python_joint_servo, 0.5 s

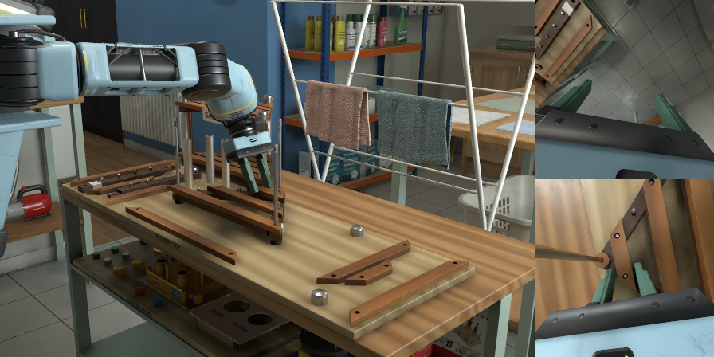R joints 107 20 -113 61 -98 87 139, 597 -273 60, -4 -44 -90, -99 10 0, 35. L joints 129 71 -95 115 101 -100 75, 409 368 273, 0 1 -100, -50 87 0, 110. Torso joints 462. Base. Camera -451 -1232 510, 71 64 -29, 67 -75 0
right.servo_j([1.875, 0.353, -1.978, 1.067, -1.705, 1.522, 2.426])
right.gripper.move(0.035)
left.servo_j([2.251, 1.244, -1.652, 2.007, 1.767, -1.744, 1.300])
left.gripper.move(0.110)
torso.move(0.462)
base.move(0.000, 0.000, 0.000)

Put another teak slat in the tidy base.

right.servo_j([1.973, 0.401, -1.940, 1.232, -1.689, 1.566, 2.402])
left.servo_j([2.251, 1.245, -1.652, 2.007, 1.767, -1.744, 1.299])
